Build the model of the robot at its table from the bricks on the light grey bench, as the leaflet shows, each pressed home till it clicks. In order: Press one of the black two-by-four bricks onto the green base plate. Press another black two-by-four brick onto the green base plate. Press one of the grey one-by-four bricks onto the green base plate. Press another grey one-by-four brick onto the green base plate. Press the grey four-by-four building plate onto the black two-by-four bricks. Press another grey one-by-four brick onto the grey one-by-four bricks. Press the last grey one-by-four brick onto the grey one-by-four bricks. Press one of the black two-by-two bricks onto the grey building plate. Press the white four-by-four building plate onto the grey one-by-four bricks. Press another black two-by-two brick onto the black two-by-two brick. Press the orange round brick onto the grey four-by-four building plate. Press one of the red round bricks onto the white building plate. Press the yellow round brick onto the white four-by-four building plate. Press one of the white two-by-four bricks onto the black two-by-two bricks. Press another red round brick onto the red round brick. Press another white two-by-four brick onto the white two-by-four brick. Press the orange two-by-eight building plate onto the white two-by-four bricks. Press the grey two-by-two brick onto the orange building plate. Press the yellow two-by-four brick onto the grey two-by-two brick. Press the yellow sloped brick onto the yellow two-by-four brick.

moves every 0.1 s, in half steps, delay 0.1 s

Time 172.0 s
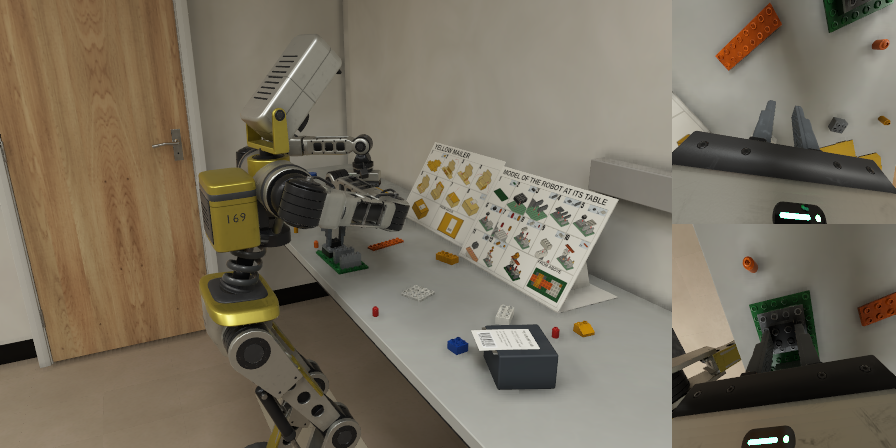C519 R493653653492598520592500538030e530606578 L519638692500600500403500523024e448585705

R501502498
R500500500500500500500
hold
hold
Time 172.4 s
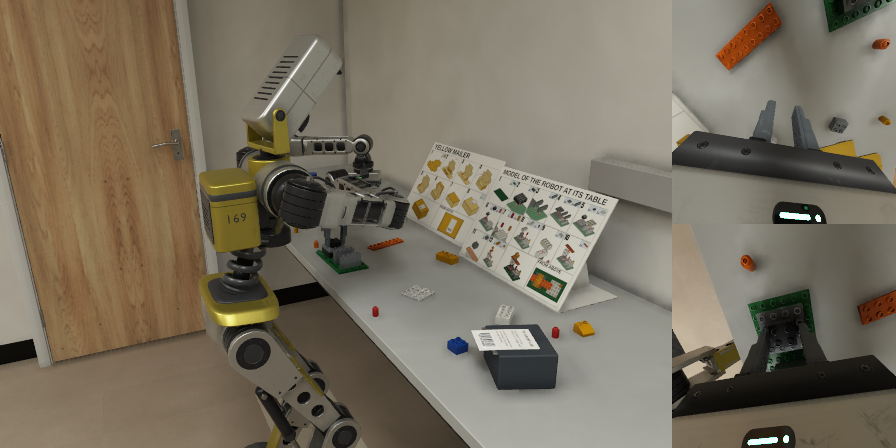C519 R494654653493598519593500538040e530605578 L519638692500600500403500523024e448585705

hold
R501474498 L500500500500500500540
R505452489 L500500500500500500540
R522454457497498501500 L500500500500500500540
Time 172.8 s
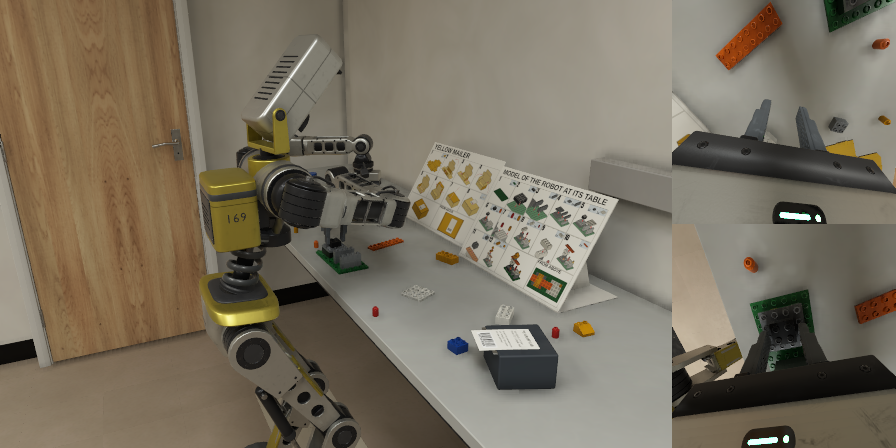C519 R494650653492598520592500538040e530604578 L519638692500600500403500523052e448585705

R542470425496498500500 L502502497500500500520
R553484408494498498500 L506502475500504500500
R554490404495496497500 L511504448500508500500e524496496
R552494403494496498500 L516504425500510500500e535498494
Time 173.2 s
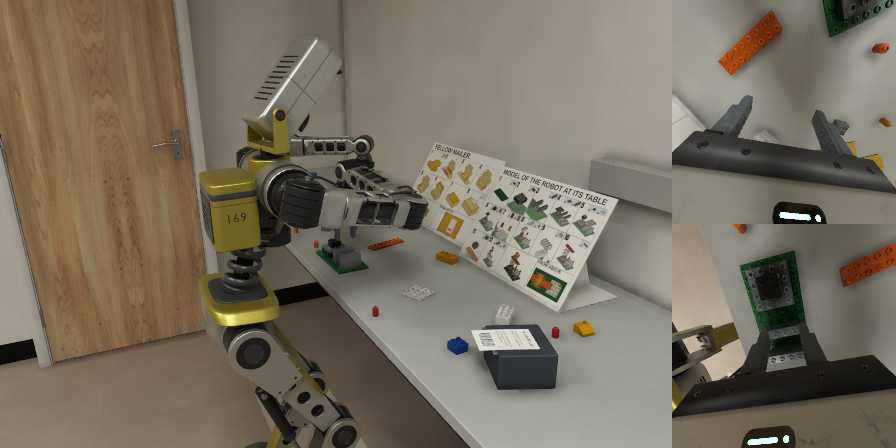C519 R503644637493598517592500539040e540602568 L520639689500600500403500525084e449585705

R553494401494496498500 L520504411500512500500e547500489
R555496402 L521506402500512500500e557504484
R555496402494496498500 L522506398500514500500e562504480
R553498401494496498500 L523508396500514500500e568504474
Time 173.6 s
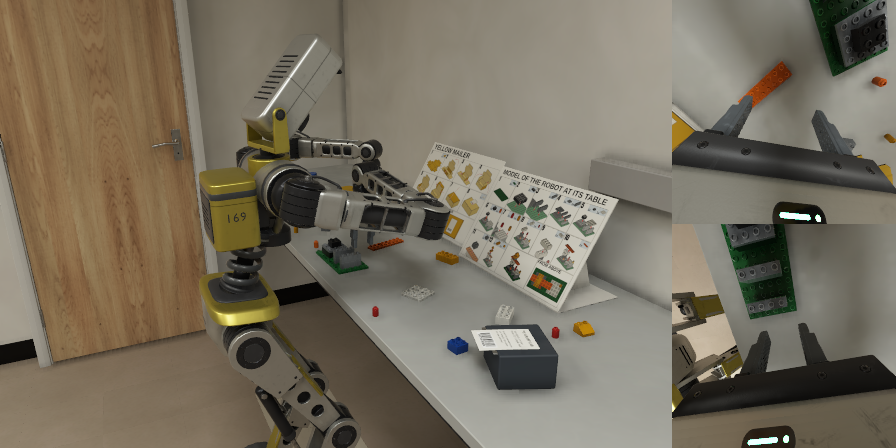C519 R515643616494599514591500542040e549601548 L525640669500600500406500534084e459585703

R553496401495496497500 L523506399500514500500e572500468
R553496401494498498500 L522506398500514500500
R554494404494498498500 L522506398498514499500
R554496404494496498500 L523508399498514499500
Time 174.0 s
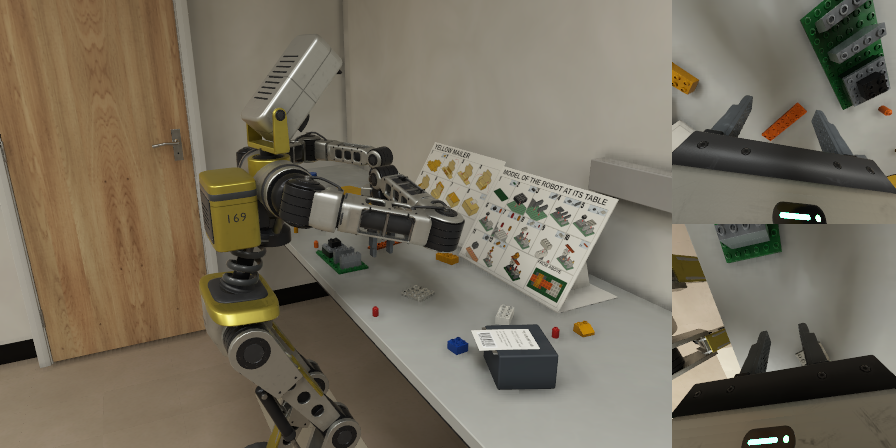C519 R527641595495599510590500544040e552600525 L530641647500600501410499544084e475585696

R554498404495496497500 L523506399498514499500
R554496404495496497500e472478398 L523506396500514500500
R552496403e464478404 L522506398500514500500
R552496403496498500500e458478410 L522506398500514500500
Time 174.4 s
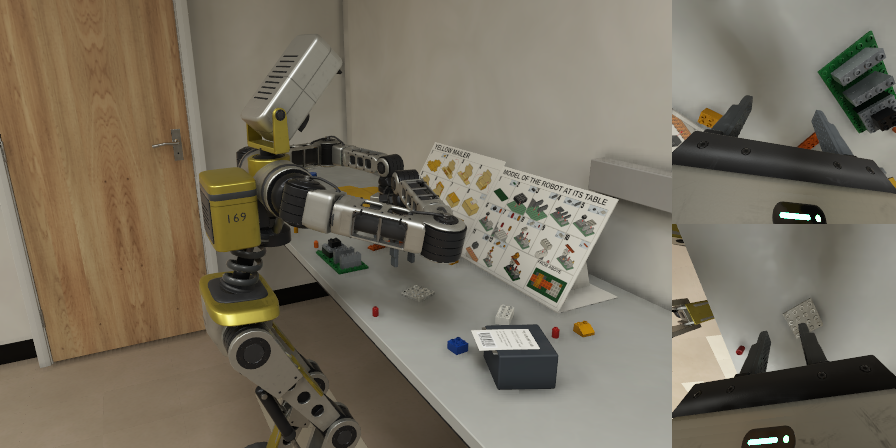C519 R539640575497600507589499546040e548596503 L536643625500600501415500553084e491587685

R552496403494496498500 L523506399498514499500
R555494405495496497500 L523508399498514499500
R554496404495498497500 L523508399500516500500e544498414
R554496404495498497500e451482443 L522508398500516500500
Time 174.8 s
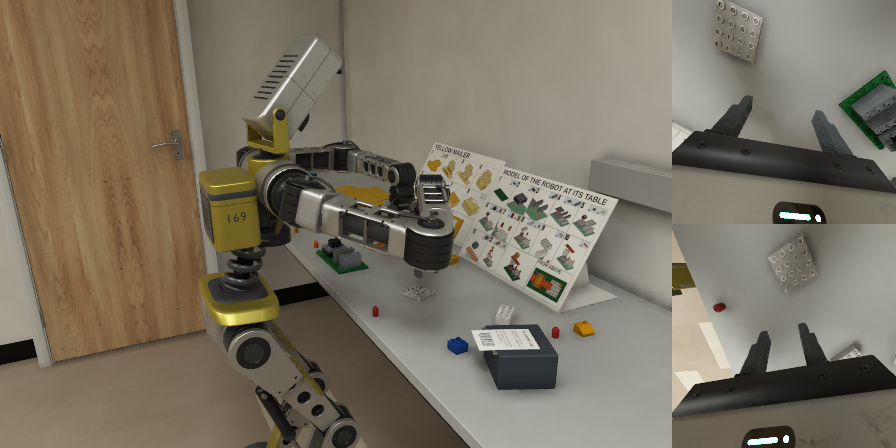C519 R551639554498600504587500549040e539592483 L541644603500600500421500562084e504588668

R551494407495496497500e453480451 L522510401500514500500
R544494419e460482463 L521516407498512499500
R534498434496498500500 L518524419498510499500
R522500462 L511530448498508499500
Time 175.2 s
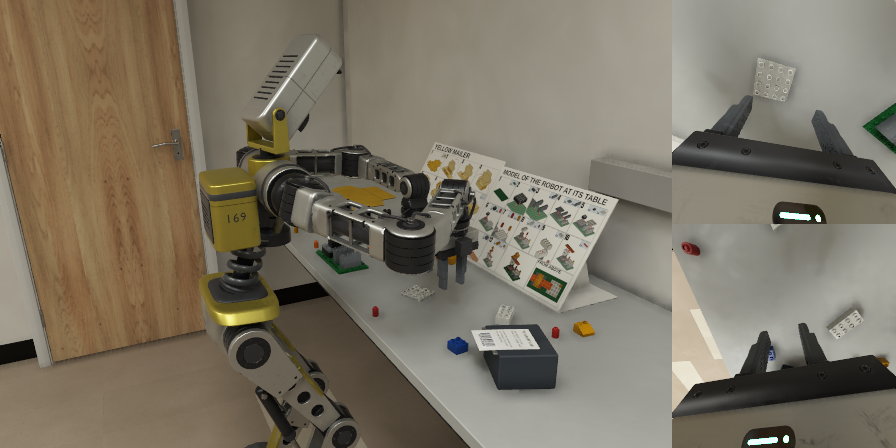C519 R562639535500600501587500550040e529588472 L546647582499600500428499570084e511588647

L507532478
L502522497
hold
hold
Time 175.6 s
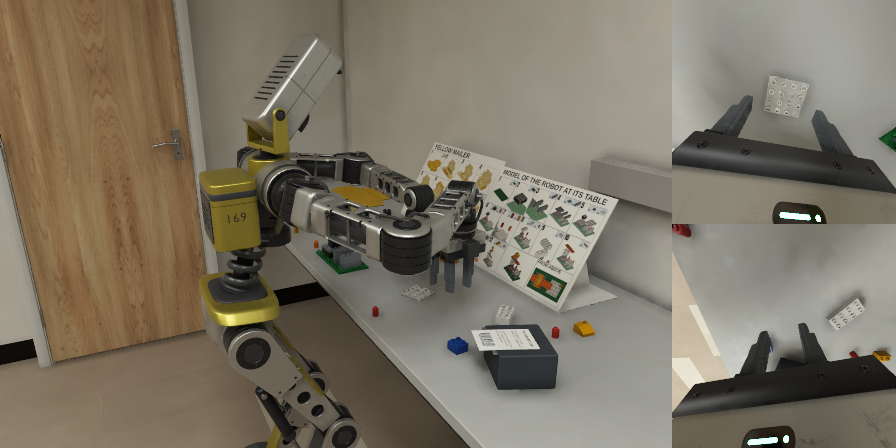C519 R564638532500600500586500551040e527588471 L548652577500600500430500571084e512591640

L500500500
L500504500
L499528502
L498550503
L498554503
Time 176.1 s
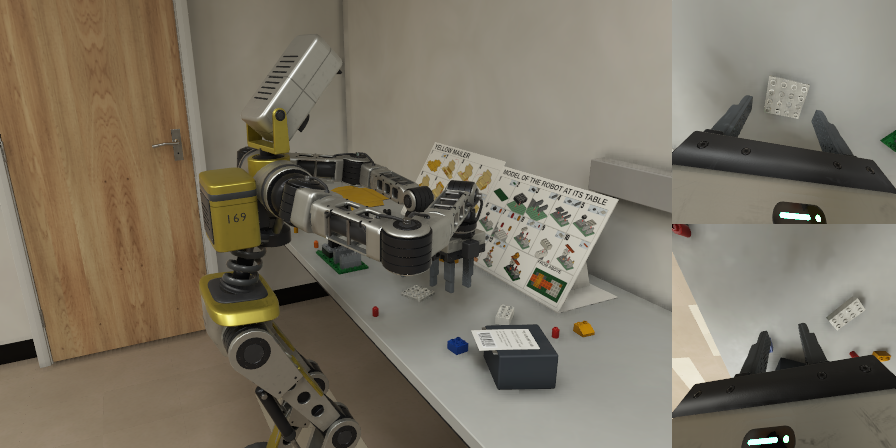C519 R564638532500600500586500551040e527588471 L547655577500600500430500571084e512593640

L499542502
L502522501
L500506500
hold
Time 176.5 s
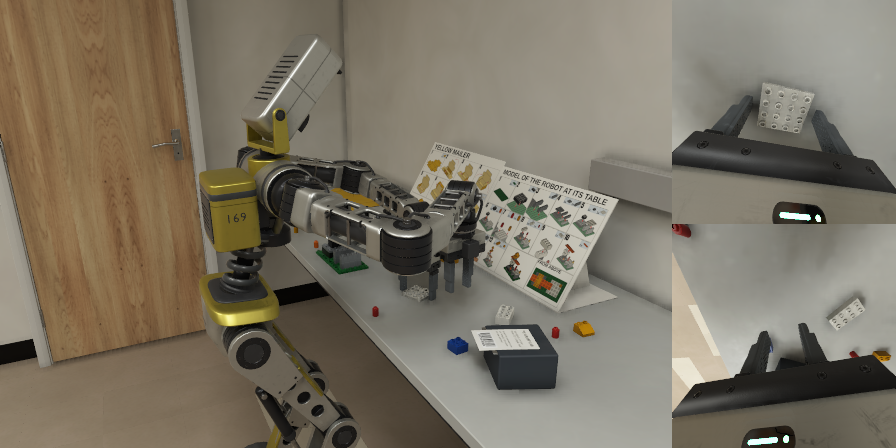C519 R564639532500600500586500551040e527588471 L547663577500600500430500571084e511598640

L500500500501500498460
L500500500501500498460
L500500500500500500460
L500500500500500500490
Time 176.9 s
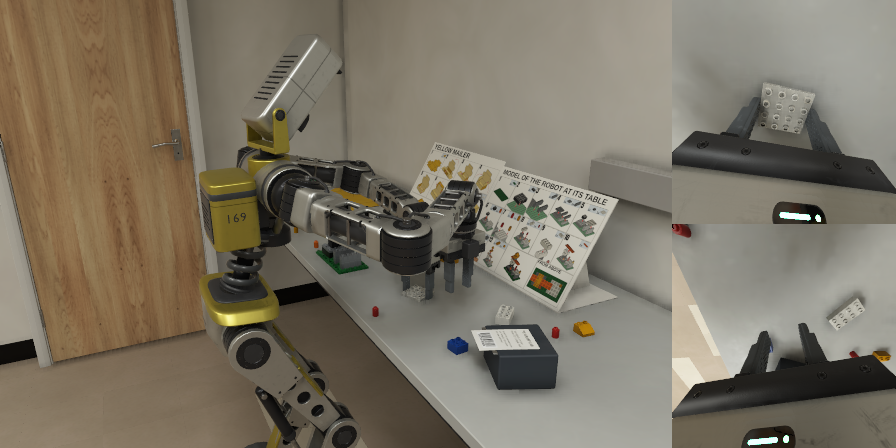C519 R564639532500600500586500551040e527588471 L547663577500600500430500571063e511598640

L500500500500500500490
L500500500500500500490
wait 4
L495478508
L486458519500504500500
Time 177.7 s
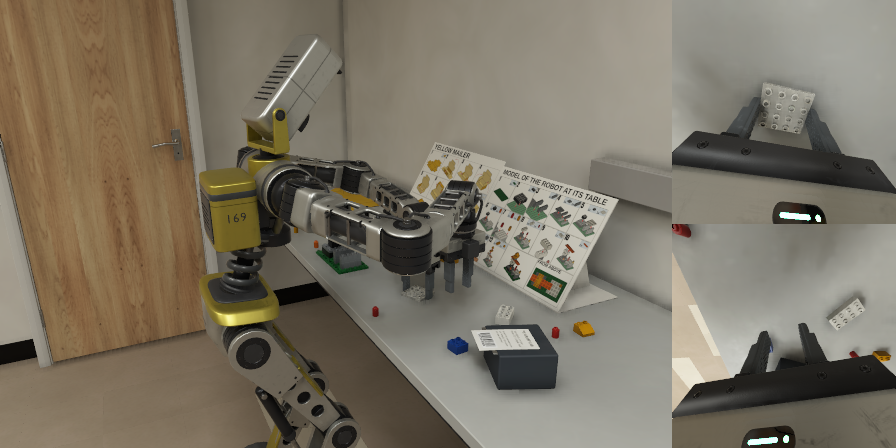C519 R564639532500600500586500551040e527588471 L547663577500600500430500571063e511598640

L466454543500510500500
L447462566501514503500
L437470578499516502500
L433474583500516500500e469480594
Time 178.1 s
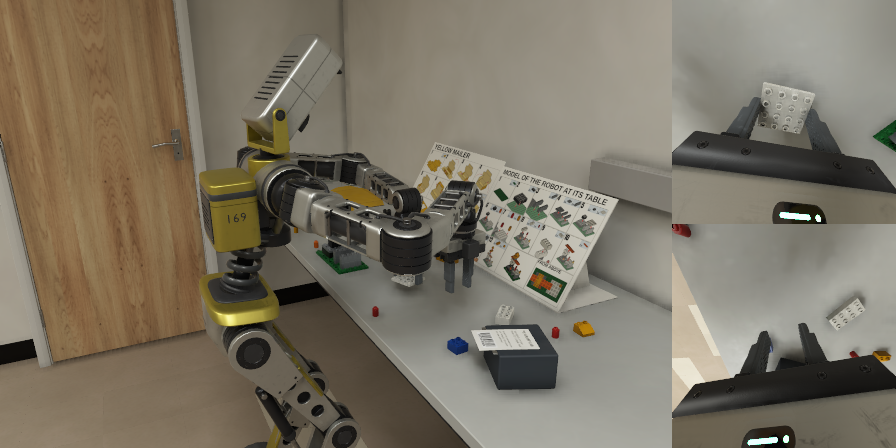C519 R564639532500600500586500551040e527588471 L540655586500600500435500576063e510593652

L432476585502516501500e462474594
L432478585501518503500
L432480585501518503500
R500498500 L432480585502516501500
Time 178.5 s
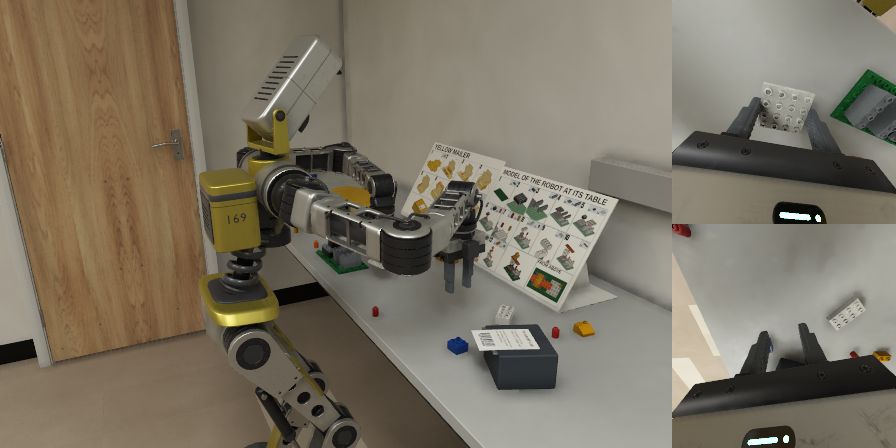C519 R564639532500600500586500551040e527588471 L525649604501600500445501583063e501589672

L432482585502516501500
L433486583502518501500
L437492578501516503500
L446500567501514503500
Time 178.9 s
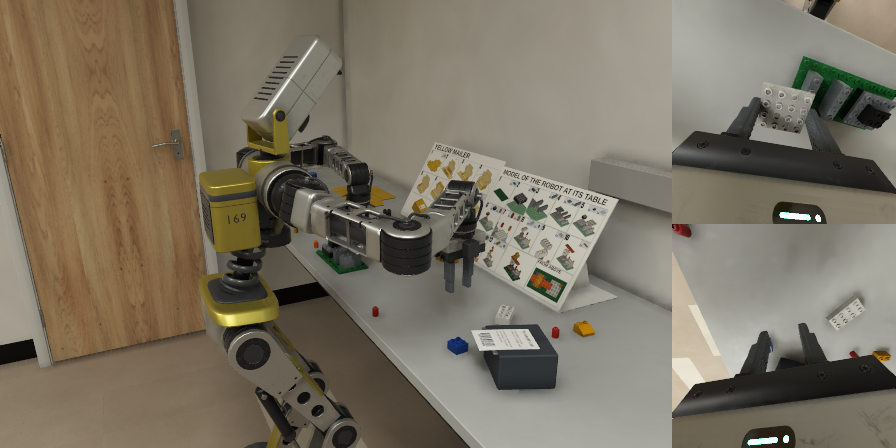C519 R564638532500600500586500551040e527588471 L511645622501600500456500590063e485586690

L466518543
L485530516500504500500
L497522505
L499508502
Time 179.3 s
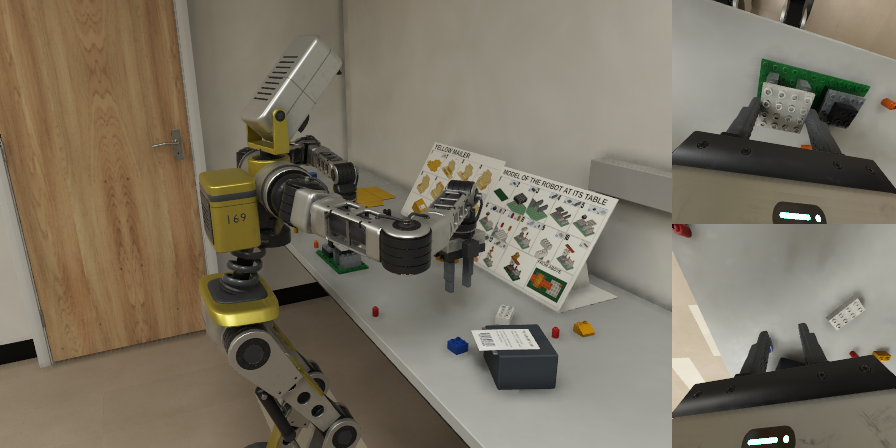C519 R564638532500600500586500550040e527588471 L503648631500600500462500592063e473588697

L500502500
hold
hold
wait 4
L500506500502500501500
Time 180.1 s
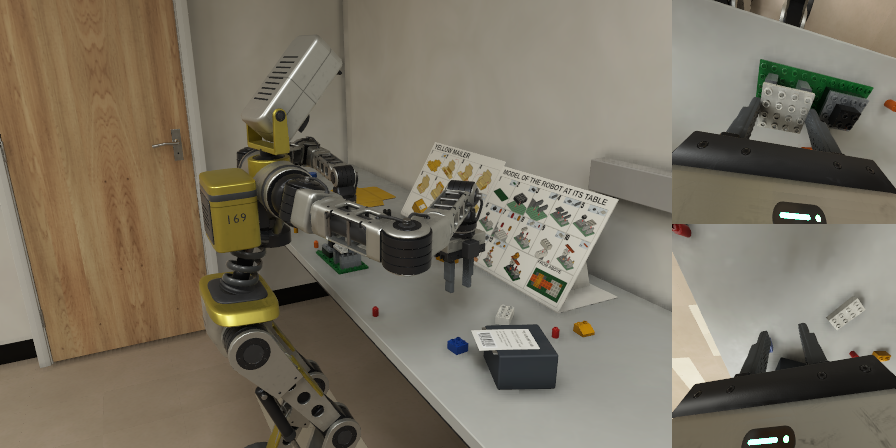C519 R564638532500600500586500551040e527588471 L502649631500600500462500593063e473588697

L500510500
L500512500
L500512500
L498512499
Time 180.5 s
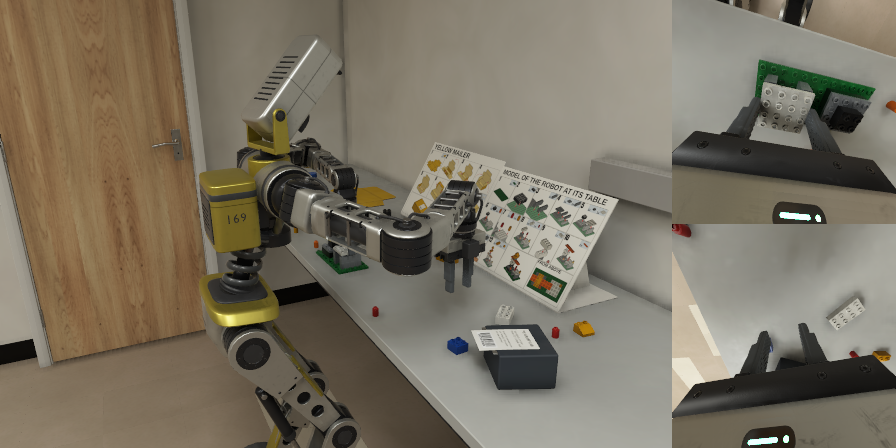C519 R564638532500600500586500551040e527588471 L503651631500600501462500593063e474589697

L497514501
L497524501
L496532500
L496528500
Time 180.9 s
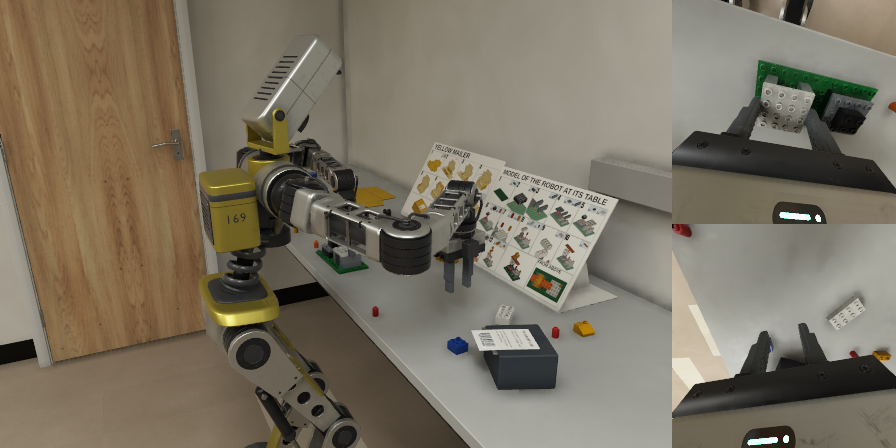C519 R564638532500600500586500551040e527588471 L503652631501600501462500593063e473590697

hold
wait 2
L497514501e501502498
L500504500499500502510e501496498
L500502500e501496498
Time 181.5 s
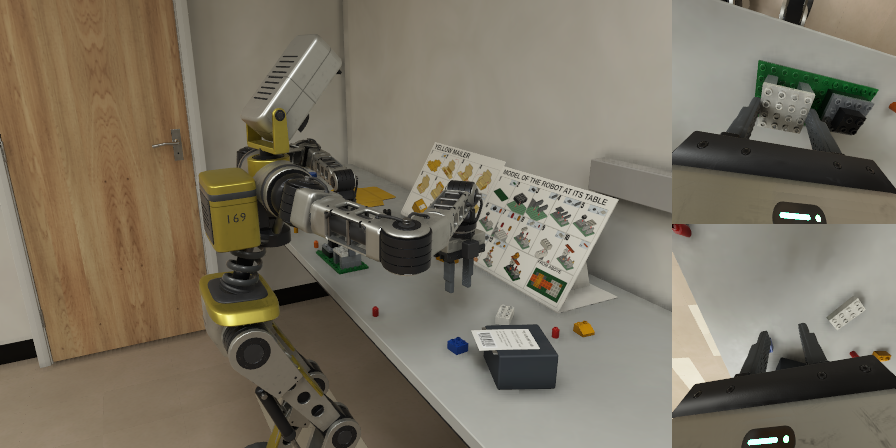C519 R564638532500600500586500551040e527588471 L503652631501600501462500593063e473590697

L500500500
hold
hold
hold
L502474504500498500500
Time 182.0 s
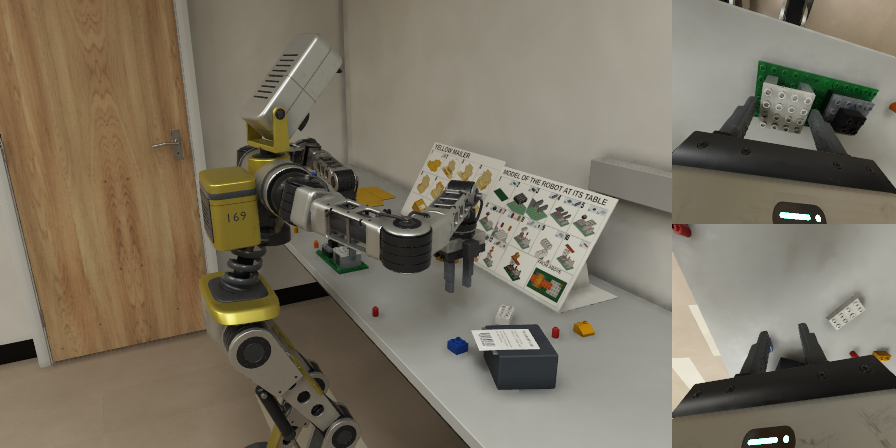C519 R564638532500600500586500551040e527587471 L503652631500600500462500593073e473589697

L505452515501494498500
L519456549503486492500
L533474582505478489479
L542488602509472486500
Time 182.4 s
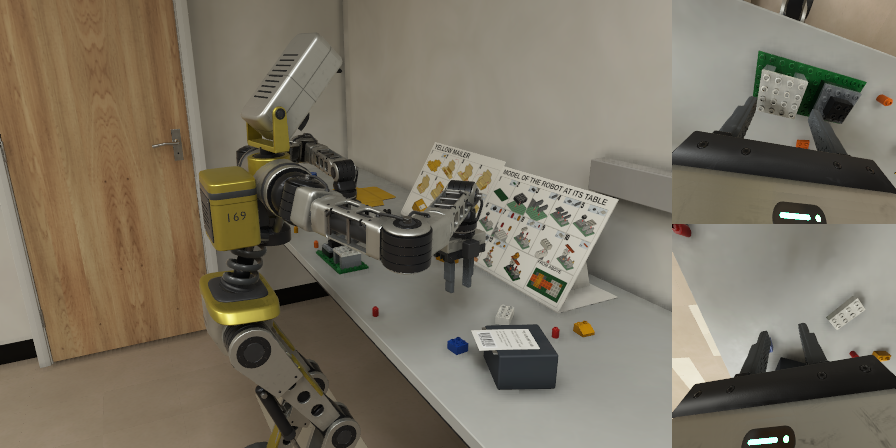C519 R564638532500600500586500551040e527587471 L504645636503600501457500590073e469585699

L542494607509470486500
L541496608509470486500
L541498608510472488500
L542500609512472489500
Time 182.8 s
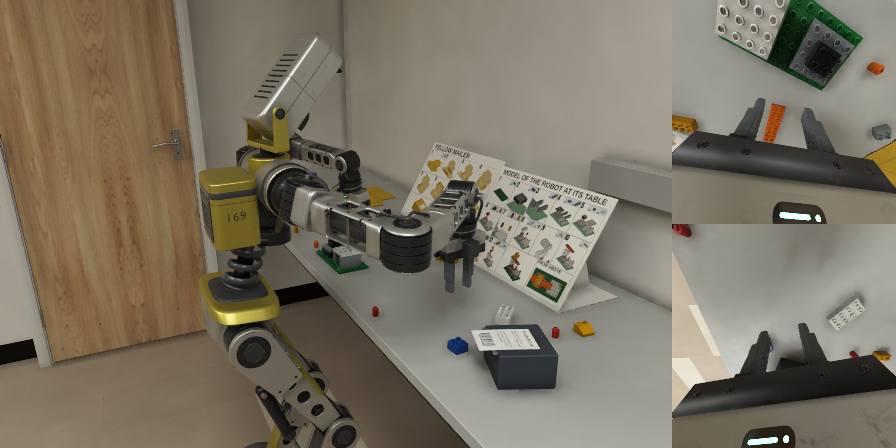C519 R564638532500600500586500551040e527587471 L513643659511599508439500579052e454584704

L542500609512470489500
L540500610512470489500
L540500610512470489500
L540498610514472490500
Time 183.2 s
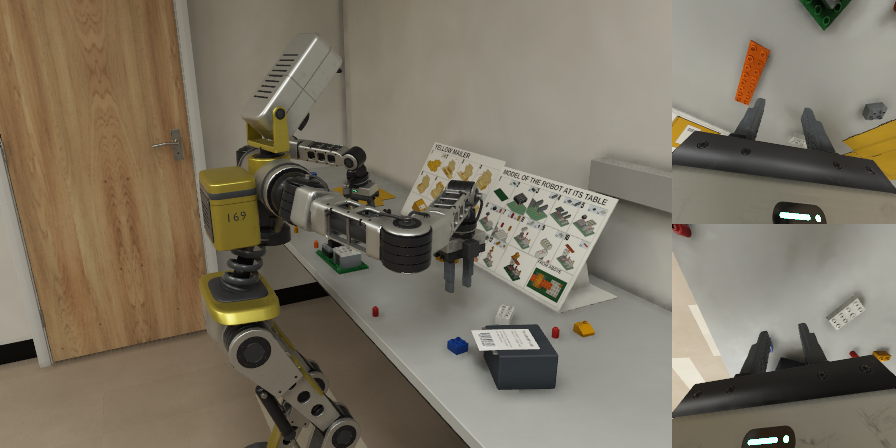C519 R564638532500600500586500551040e527587471 L521643683516597520423500564052e448584705

L541498608515472491500e509494501
L539498607515470491500
L541498608515470491500
L538500609514470492500
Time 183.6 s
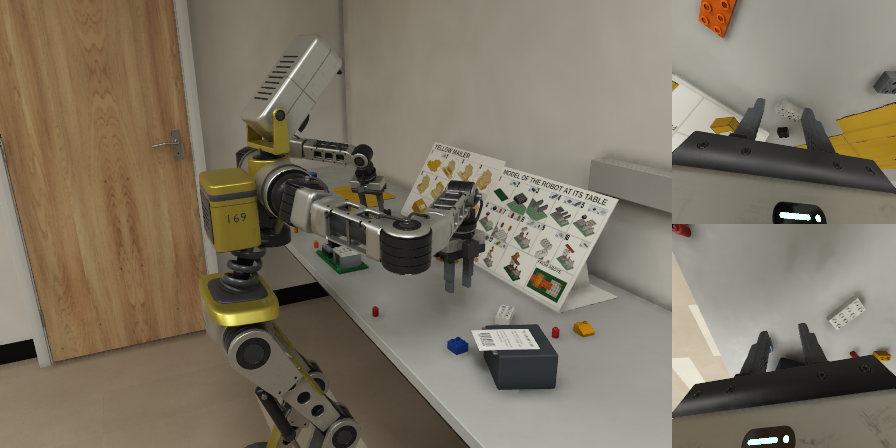C519 R564639532500600500586500550040e527588471 L529643707516593533411500545052e450584705

L538500609516472493500
L539500607518472495500
L537504606517472496500
L536508601515472495500
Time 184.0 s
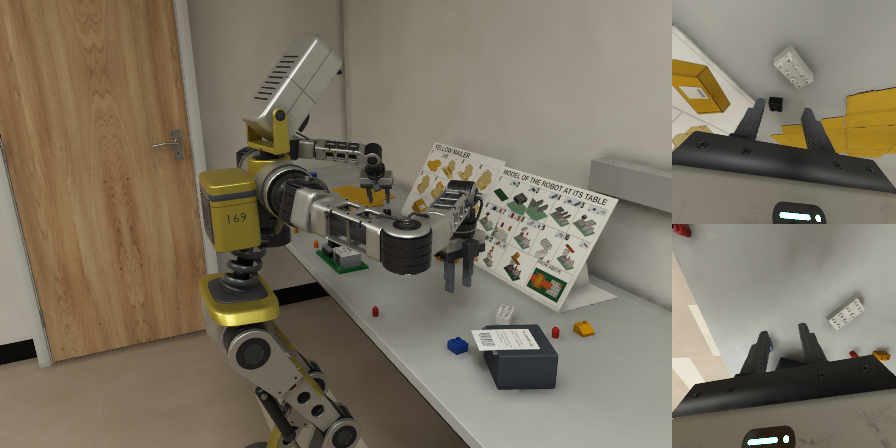C519 R564638532500600500586500551040e527588471 L536643731511588547403500525052e458585703

L533512590515474495500
L523524557511484497500
L512532526507492500500
L505524508
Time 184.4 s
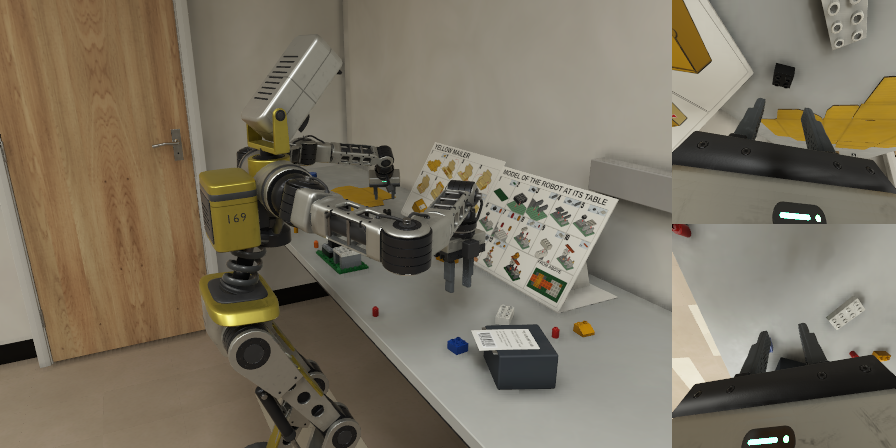C519 R564638532500600500586500551040e527588471 L542646750504583556400500507052e471589698

hold
hold
hold
L507512504486502500500
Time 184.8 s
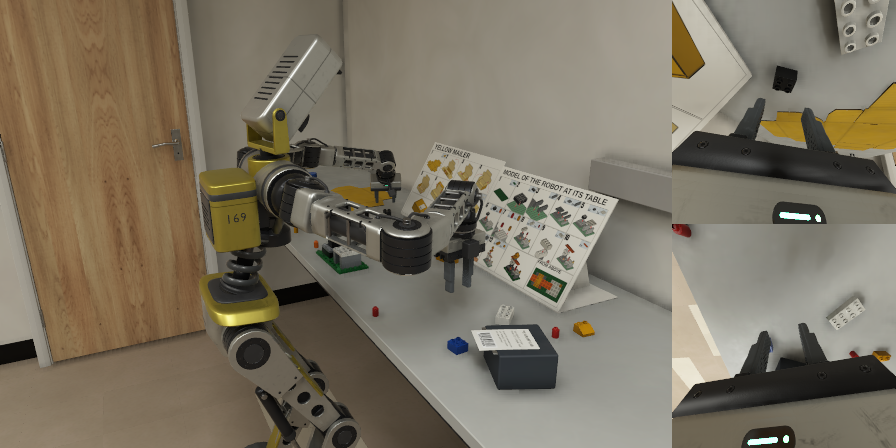C519 R564638532500600500586500551040e527588471 L542649751503582557400500505052e473590697

L513524506473502502500
L512536500473504502500
L505544496480504502500
L499542497
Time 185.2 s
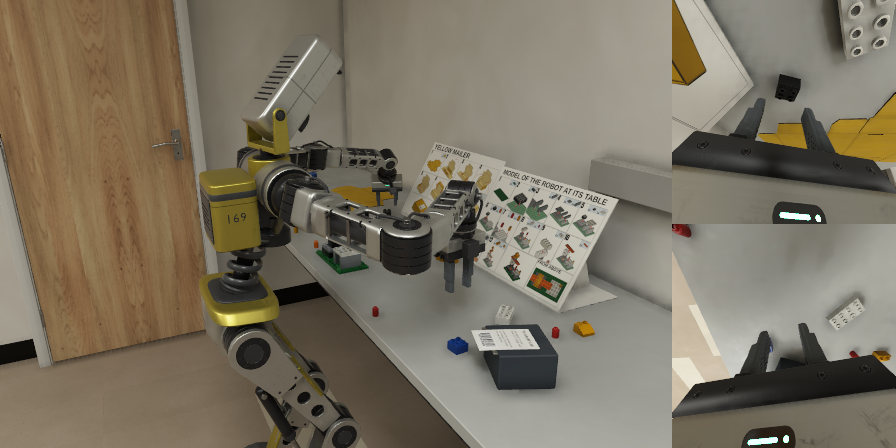C519 R564638532500600500586500551040e527588471 L544654752503590544400500507052e480592693

L500534500
L500518500
hold
L500500500
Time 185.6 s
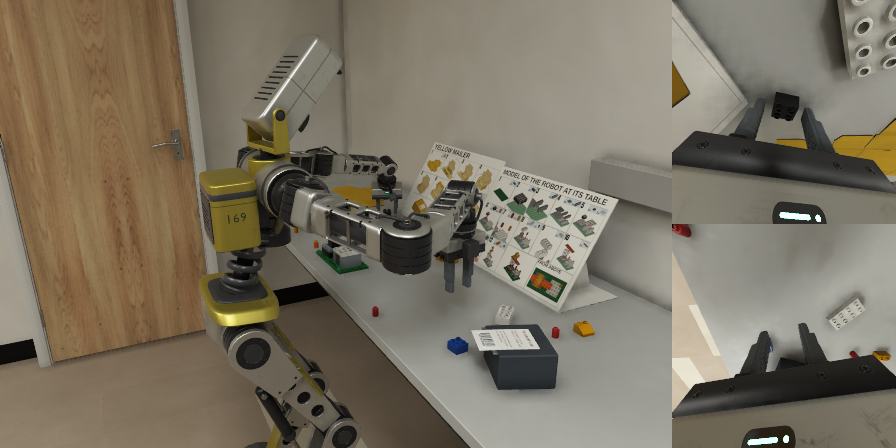C519 R564638532500600500586500551040e527588471 L544661751503591541400500508052e483596690

L500500500500500500460
L500500500500500500460
L500500500500500500460
L500500500500500500490
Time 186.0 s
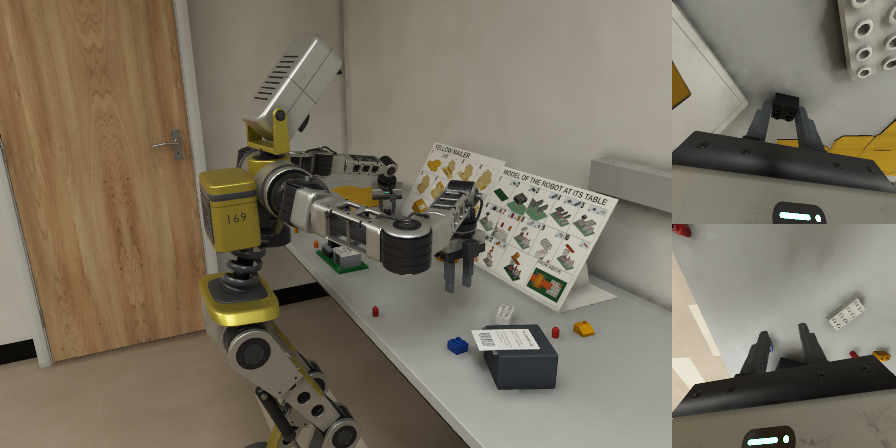C519 R564638532500600500586500551040e527588471 L544661751503591541400500508030e483596690

L500500500500500500490
L500500500500500500490
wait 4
L500474500500494500500
L500446500500486500500
L498428499500478500500
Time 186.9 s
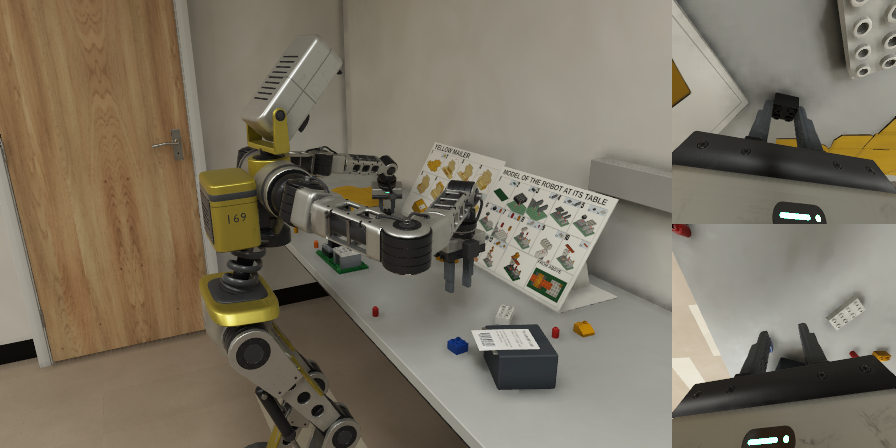C519 R564638532500600500586500551040e527588471 L544659752503591541400500506030e483595690

L497432498500476500500
L497458501499484502500
hold
L500500500500498500500
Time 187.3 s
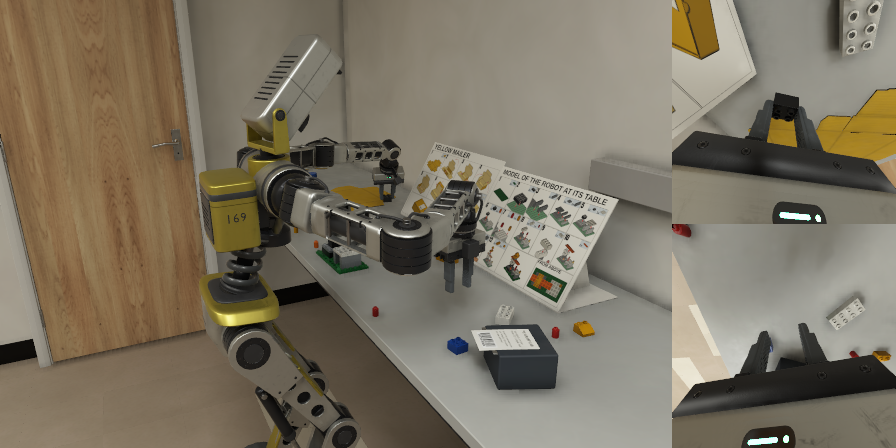C519 R564638532500600500586500551040e527588471 L544646751497591541400500492030e486589689

hold
hold
B499500500
B491500500
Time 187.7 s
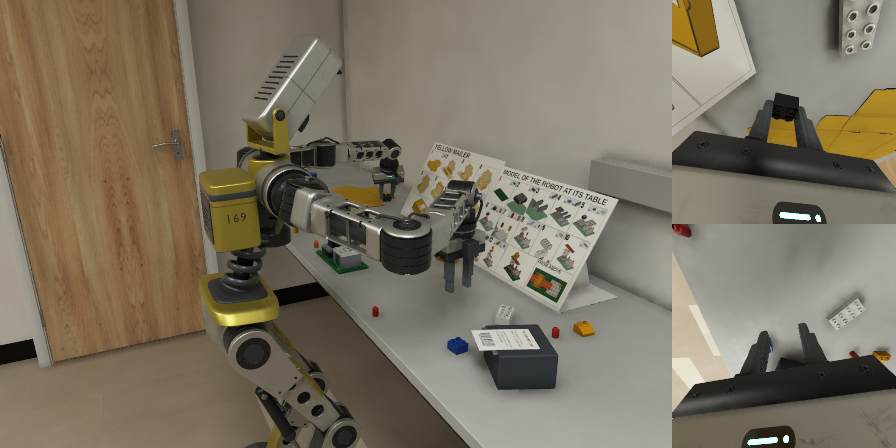C519 R564638532500600500586500551040e527588471 L543646751496591541400500491030e486589688

B477500500
B465500501
R497498498501500498500 B465500501
B476500500
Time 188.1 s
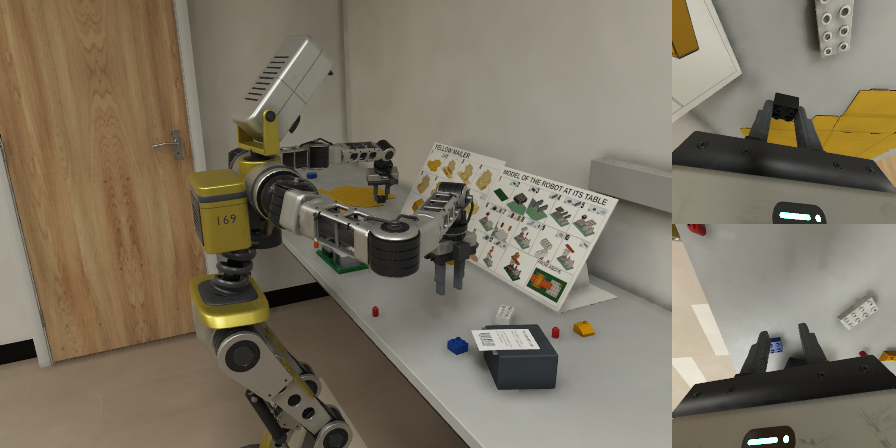C519 R556638529500600500586501551040e519588468 L535646748496591540400500491030e478589685

hold
R503502502
hold
hold
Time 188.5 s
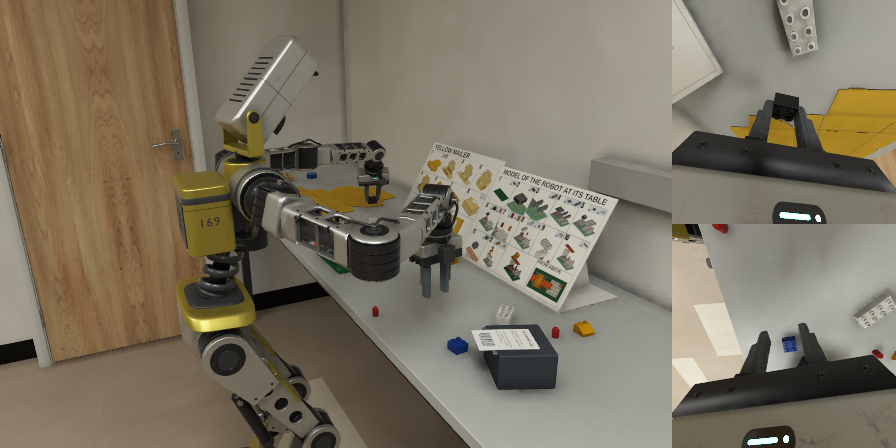C519 R550639527500600500586500551040e513588465 L530646746496591541400500491030e472589683

hold
hold
L493498481500498500500
L485496464500496500500
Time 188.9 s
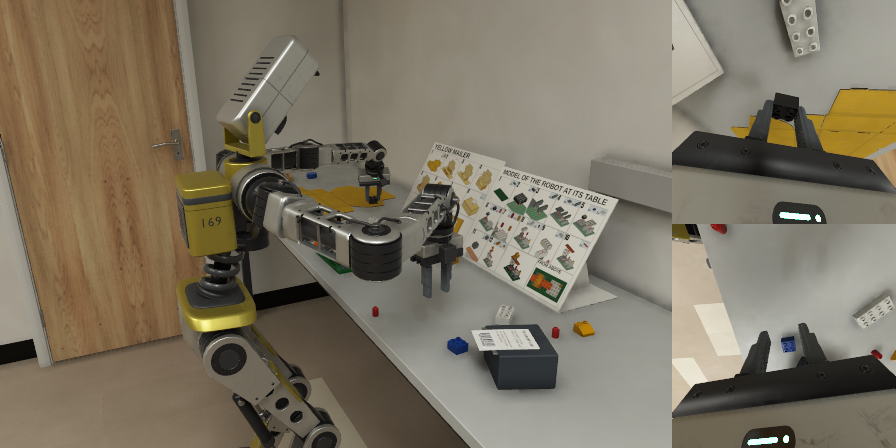C519 R550638527500600500586500551040e513588465 L530646746496591541400500491030e473589683

L477496450500496500500
L470496431500494500500
L463494415499492502500
L459492408497490501500
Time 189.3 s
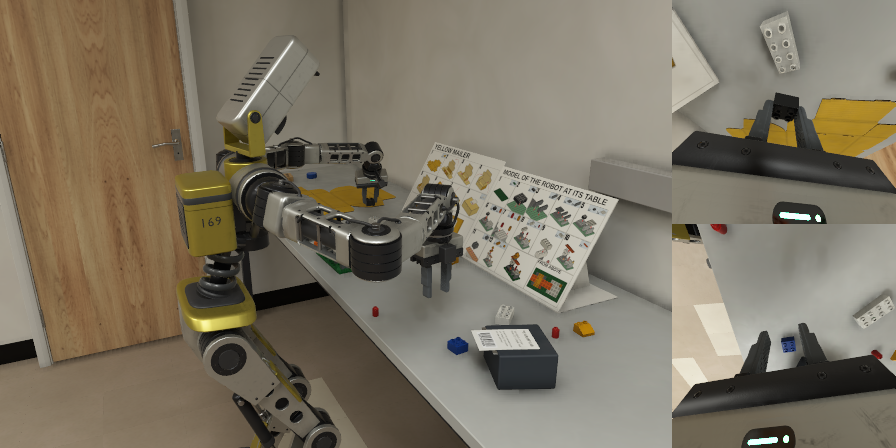C519 R550638527500600500586500551040e513588465 L526645735495591541401500488030e459588692

L459492401497490501500
L456492397499490502500
L456492397499490502500e477490509
L457492400497490501500e481492507
